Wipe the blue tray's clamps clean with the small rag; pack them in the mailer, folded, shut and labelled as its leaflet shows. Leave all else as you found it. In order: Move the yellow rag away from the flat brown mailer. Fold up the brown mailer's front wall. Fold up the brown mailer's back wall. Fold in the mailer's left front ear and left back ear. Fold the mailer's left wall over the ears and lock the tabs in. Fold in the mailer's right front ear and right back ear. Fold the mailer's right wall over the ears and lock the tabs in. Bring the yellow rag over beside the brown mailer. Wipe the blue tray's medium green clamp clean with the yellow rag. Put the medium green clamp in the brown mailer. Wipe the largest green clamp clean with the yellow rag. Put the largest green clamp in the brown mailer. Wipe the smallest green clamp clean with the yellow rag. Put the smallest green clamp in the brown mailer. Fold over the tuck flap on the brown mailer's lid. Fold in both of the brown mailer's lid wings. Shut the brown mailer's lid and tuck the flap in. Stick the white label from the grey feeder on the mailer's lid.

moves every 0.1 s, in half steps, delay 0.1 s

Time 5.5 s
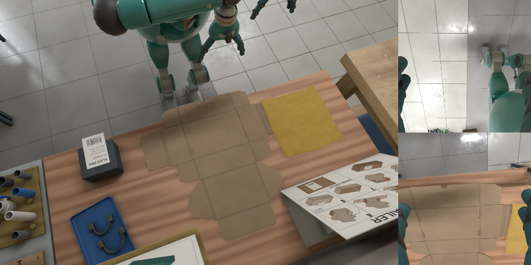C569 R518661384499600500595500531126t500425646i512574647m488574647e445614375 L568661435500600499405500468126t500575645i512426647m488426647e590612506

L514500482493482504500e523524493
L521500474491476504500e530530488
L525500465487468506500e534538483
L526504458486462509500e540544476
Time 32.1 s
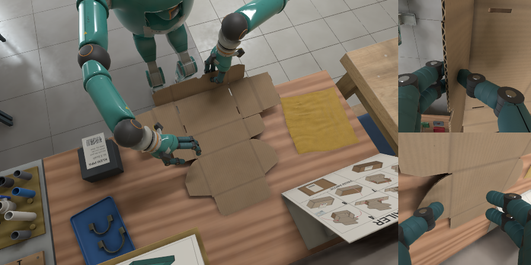C569 R493687303562578499573443538050t500466645i512533647m488533646e421650369 L514681375481598492538500408000t500499643i512486646m488484645e569641438

R492506484520528490500 L500492500t500481488i500522489m500520491
R495506485520528490500 L500492500
R495506485520528490500 L500492500
R496506487520526490500 L500492500
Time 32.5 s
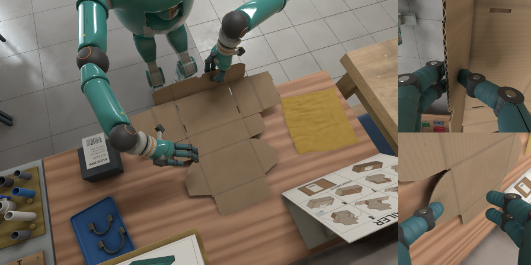C569 R492687300567574496574434513050t500466645i512533647m488533646e419652368 L514680375481598492538500408000t500499643i512486646m488484645e568640438

R497518490516522492500 L500494500
R502532495513514494500 L500496500
R506544499 L500496500
R510554506503496501500
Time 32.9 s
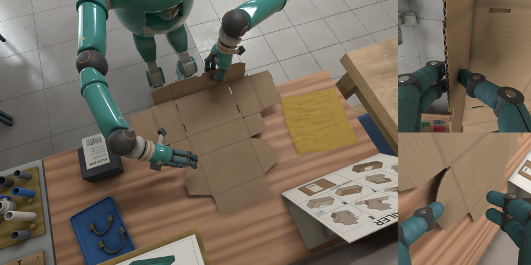C569 R492693298571571495571429495050t500466645i512533647m488533646e417656368 L514678375481598492538500408000t500499643i512486646m488484645e568640437

R512554510499492503500
R512550510496490502500 L500500500
R514532515492482497500 L500502500
R515516522486474494500 L500504500
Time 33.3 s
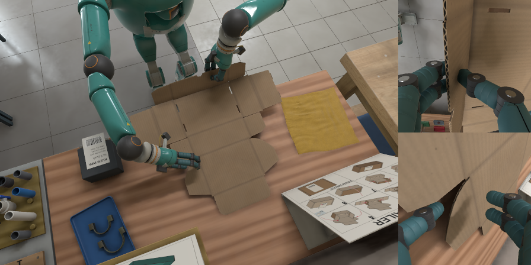C569 R494704300570571499571430501050t500466645i512533647m488533646e420661368 L514678375481598492538500408000t500499643i512486646m488484645e568640437

R516506523482470491500 L500504500
R516502523482470491500 L500504500
R517502525482470491500 L500504500
R516502523483472493500 L500508500
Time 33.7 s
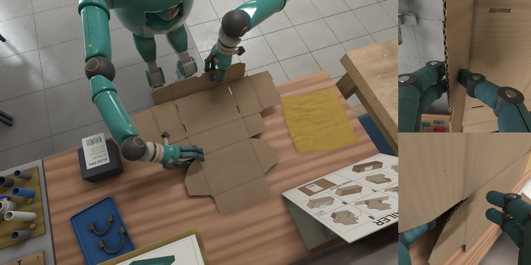C569 R498705306574567506564427525050t500466645i512533647m488533646e420664368 L514679375481598492538500408000t500499643i512486646m488484645e568640437

R511502514488482495500 L500526500
R506500508496492497500 L500546500
L498558501
L498560501m500518492
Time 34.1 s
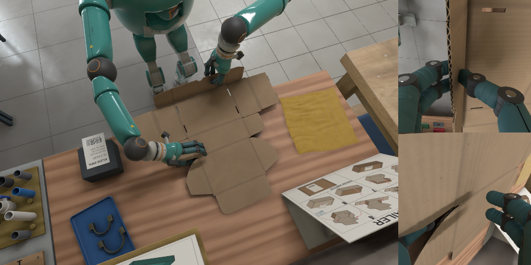C569 R500705308575565510558427537051t500465645i512533647m488533646e421666369 L514686375481598492538500408000t500499643i512486646m488485645e569643438

L500554500
L499544498
Rt500502500 L497526499
hold
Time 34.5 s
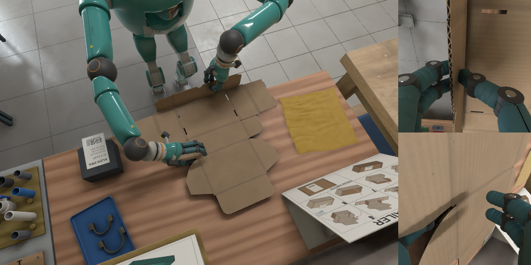C569 R500705309576565510557427537051t500465645i512533647m488533646e421666369 L514697375481598492538500408000t500499643i512486646m488485645e571649438

L500500500
hold
Lt500485491i500517492m500513495
L500498500t500495498i500506498m500505499
L500496500t500501500i500499500m500499500
Rt500502500 L500496500t500502500i500498500m500498500
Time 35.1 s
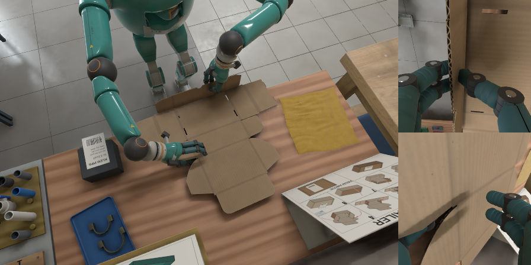C569 R500705309576565510557427537050t500466645i512533647m488533646e421666369 L514697375481598492538500408000t500500643i512485646m488485645e571649438

L502494499t500503500i500498500m500497500
L502482499t500504500i500497500m500497500
L500468500t500521501i500488500m500487500
L499454498t500525502i500481500m500484501e495472498
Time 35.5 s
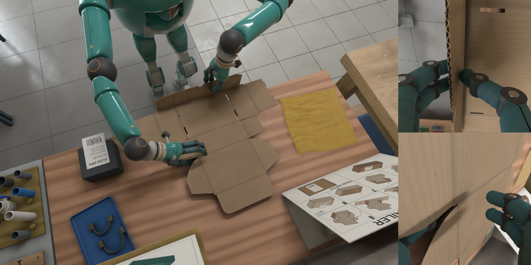C569 R500705309576565510557427537049t500467645i512533647m488533646e421666369 L514695375481598492538500408005t500503644i512482646m488481646e571648438

L498444492t500520501i500487500m500486501
Rt500499500 L495452462503502496500i500495500
L490470429505502493500t500504500i500502500
L487486410506504490500i500504500m500501500
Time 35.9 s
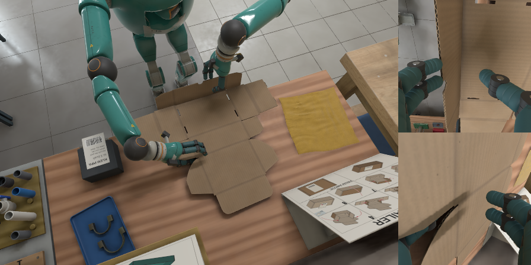C569 R500705309576565510558427537049t500467645i512533647m488533646e421665369 L514685371482598492538500407044t500527645i512466647m488465647e567642435

L488496408505504488500i500505500m500504500
L491520427504502489500t500501500m500506500
L492552453503502492500m500506500
L498576474
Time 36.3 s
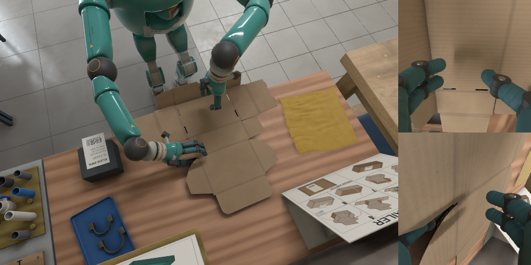C569 R500705309576565510558427537050t500466645i512533647m488533646e421665369 L511684353488599498536502407042t500529645i512471647m488468647e547641422

L500584491
L501576497
L500560500
L498544501
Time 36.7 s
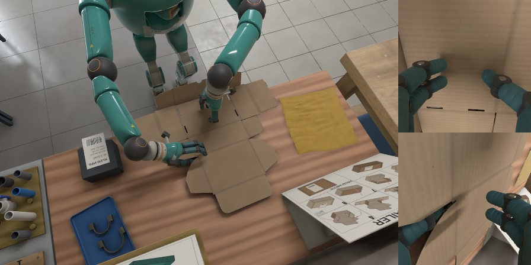C569 R500705309575565510558427537050t500466645i512533647m488533646e421665369 L511701350490599499535502407041t500529645i512472647m488472647e544650419

L501532502
L501520502
hold
hold
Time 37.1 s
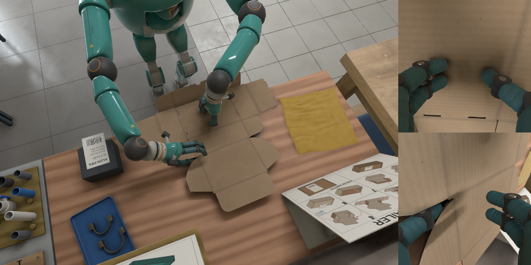C569 R500705309575565510558427537052t500464646i512533647m488533646e421665369 L511707350490599498535501406040t500529645i512472647m488472647e545653420

hold
Rt500503500 L501514502
L501518502
Rt500504499 L501520502t500500501
hold
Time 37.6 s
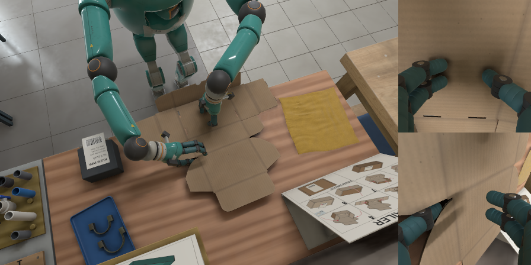C569 R500705309576565510558427537052t500464646i512533647m488533646e421665369 L510708350490599497535501406041t500529645i512472646m488472647e546653420

Rt500505499
hold
Lt500500501
Rt500505499
R503500501497498499500t500502499i500495500m500495500 L501522502i500501502
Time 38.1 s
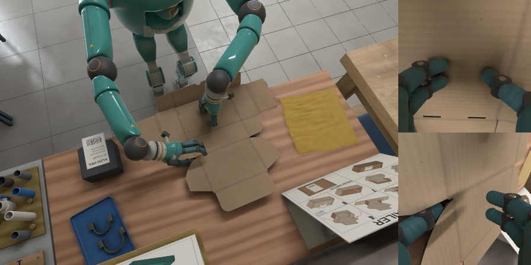C569 R500705309576565510558427537051t500465646i512533647m488533646e421665369 L511708350491600497535501407040t500529645i512472646m488472647e546653420

R508500512494490496500t500501500i500488500m500488500
R512498521491484495500t500501500i500488500m500488500 L501524502
R512494525487480495500t500506499i500500499m500500499
R510490526481478494500t500518497i500497498m500497498
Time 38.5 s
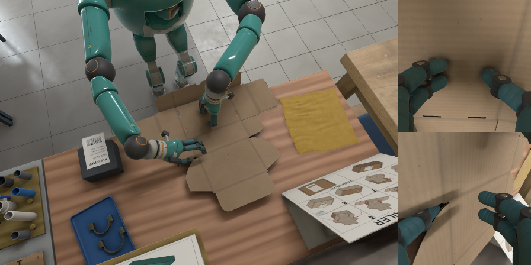C569 R501705311576564512553428546045t500460646i512523647m488523646e419666368 L511707350491600497535501407040t500529646i512472646m488472647e546653420

R508490525478478491500t500530492i500490495m500490495
R503488525476476492500t500536489i500484494m500484494 L500524500
R502488523476474492500t500530490m500488496
R500490522478474491500t500524491i500487497m500488497 Li500504501
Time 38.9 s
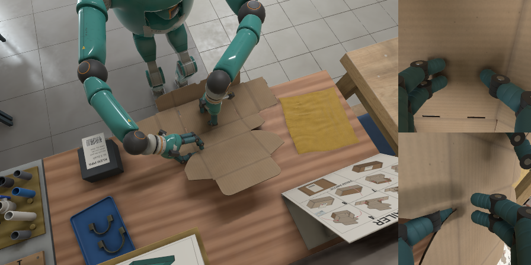C569 R501702315577562513540436566013t500483641i512513641m488513641e413668368 L511707350491600498536502407040t500527646i512469647m488472647e545653419

R493490517477474489500t500517494i500490498m500489498 L499522498t500503500
R493490517477474489500t500510498i500496501m500492500 Li500505500
R493492517477474489500t500506499i500501502m500496500 Lt500504500
R492494520477474489500t500502500i500504503m500499501 Lt500504501i500506501
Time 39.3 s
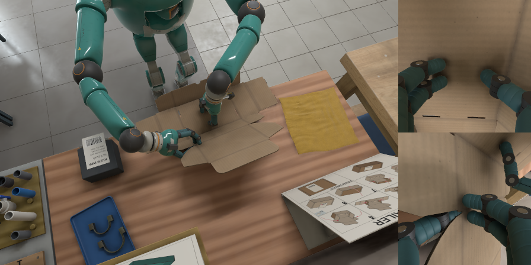C569 R499699318580558517521448583003t500488641i512505641m488509643e408669367 L511708350491600499536502407040t500528645i512470647m488472647e545653419

R490494520477474489500t500499501i500507503m500503501 L499522498i500506501
R487496520476476487500t500500501i500504502m500502502
R487496520476476487500t500492503i500511503m500511503 Lt500504501i500506500
R487498520476476487500t500493503m500509503
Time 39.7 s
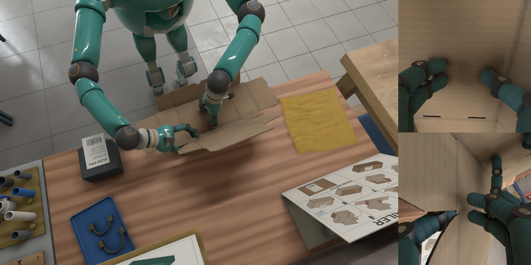C569 R497696322582554521500463593011t500483644i512511644m488511644e404671368 L511708350490600499536502407040t500528645i512470647m488472647e545653419

R490500516480482490500t500495502 Li500506500
Rm500503501 Li500507500
hold
Rt500504499 Lt500504502
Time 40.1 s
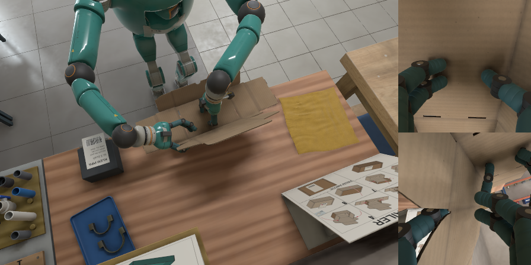C569 R495695325582552523489475596029t500474647i512520646m488520647e400673368 L511708350491600499536502407040t500528645i512471647m488472647e545653419

R501502497500500500500t500505498
Rt500506498 Li500508500
Rt500507498 Lt500505501
hold
Rt500507498
hold
